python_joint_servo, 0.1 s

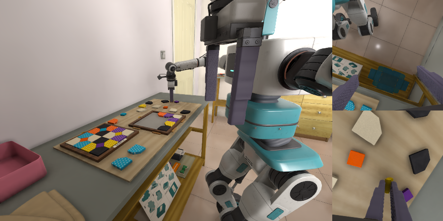R joints 108 86 -114 106 -104 91 25, 373 -534 858, -2 -27 -96, -7 -96 27, 12. L joints 122 67 -84 118 120 -115 59, 321 299 1082, 0 0 -100, 0 100 0, 128. Torso joints 306. Base. Camera 440 590 1180, -2 -94 -34, -100 3 -4
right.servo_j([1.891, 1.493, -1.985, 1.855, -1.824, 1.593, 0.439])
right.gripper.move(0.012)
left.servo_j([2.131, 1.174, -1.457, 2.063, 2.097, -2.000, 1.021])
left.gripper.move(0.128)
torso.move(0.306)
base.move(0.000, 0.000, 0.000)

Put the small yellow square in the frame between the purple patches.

right.servo_j([1.942, 1.366, -2.013, 1.875, -1.744, 1.681, 0.736])
right.gripper.move(0.008)
left.servo_j([2.130, 1.175, -1.458, 2.063, 2.095, -1.999, 1.020])
